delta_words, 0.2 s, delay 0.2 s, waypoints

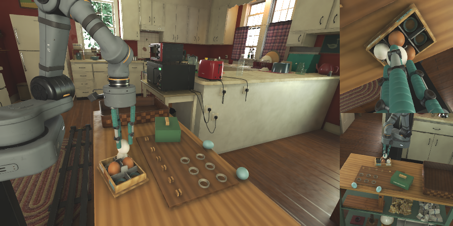R -156 308 523, 0 100 -3, 67 -2 -74, 35. Base. Camera 434, 1 35 94, 100 -4 0

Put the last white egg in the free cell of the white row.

R left 53 down 7 near 1 tipaway 7 ccw 6 tipleft 6 close 4 B500500500
